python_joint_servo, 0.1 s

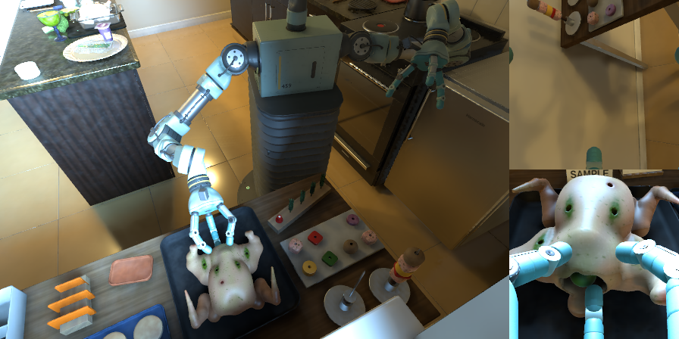R joints 32 52 -22 110 -156 63 -55, 633 -335 76, 88 20 -44, -3 -89 -45, 45, tips 0 -31 146, 26 15 147, -27 15 146. L joints 29 81 20 144 -106 91 -115, 360 280 264, 68 -44 -58, -71 -61 -36, 142, tips 0 82 147, 71 -41 147, -71 -41 147. Torso joints 288. Base. Camera 1000 -273 739, -67 7 -74, 15 99 -4
right.servo_j([0.565, 0.901, -0.382, 1.918, -2.716, 1.099, -0.960])
right.gripper.move(0.045)
right.move_thumb(0.000, -0.031, 0.146)
right.move_index(0.026, 0.015, 0.147)
right.move_middle(-0.027, 0.015, 0.146)
left.servo_j([0.504, 1.407, 0.348, 2.513, -1.849, 1.589, -2.003])
left.gripper.move(0.142)
left.move_thumb(0.000, 0.082, 0.147)
left.move_index(0.071, -0.041, 0.147)
left.move_middle(-0.071, -0.041, 0.147)
torso.move(0.288)
base.move(0.000, 0.000, 0.000)

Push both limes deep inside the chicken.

right.servo_j([0.605, 0.875, -0.406, 1.874, -2.717, 1.099, -0.979])
right.gripper.move(0.046)
right.move_middle(-0.026, 0.015, 0.146)
